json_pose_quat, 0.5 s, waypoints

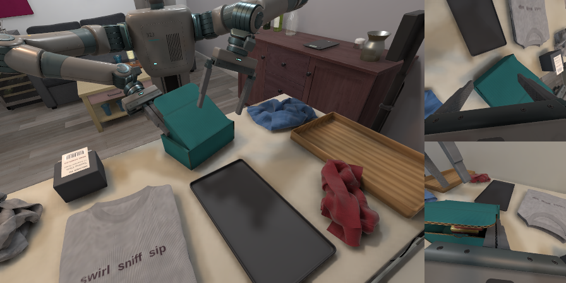R 646 -65 104, 73 44 -53, 49 -87 -4, 2. L 664 114 163, 15 -39 -91, 2 -92 40, 128. Base. Camera 1243 -40 504, -77 15 -62, 25 96 -7
{"right": {"position": [0.646, -0.065, 0.104], "rotation": [0.142, -0.848, -0.212, -0.466], "gripper": 0.002}, "left": {"position": [0.664, 0.114, 0.163], "rotation": [0.203, 0.976, 0.027, 0.072], "gripper": 0.128}, "base": [0.000, 0.000, 0.000]}

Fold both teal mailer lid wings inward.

{"right": {"position": [0.647, -0.066, 0.102], "rotation": [0.141, -0.849, -0.211, -0.464], "gripper": 0.003}, "left": {"position": [0.692, 0.056, 0.112], "rotation": [0.246, 0.967, -0.012, 0.061]}}
